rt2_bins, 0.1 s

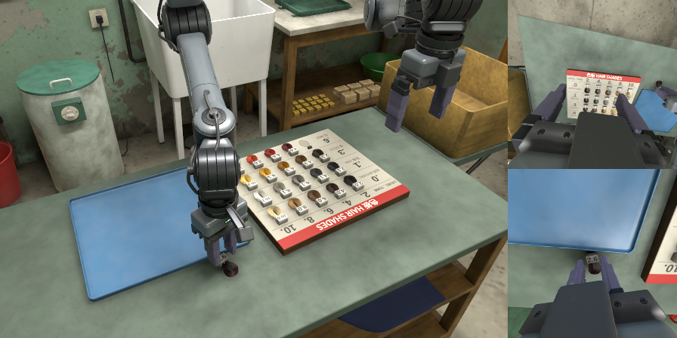R 328 -299 836, 0 0 -100, -28 96 0, 31. L 388 62 1082, 0 0 -100, 0 -100 0, 94. Base. Camera 821 -481 1461, -70 35 -62, 45 89 1

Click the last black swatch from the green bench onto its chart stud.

0 129 128 125 128 128 128 171 128 128 128 128 128 128 0 128 128 128
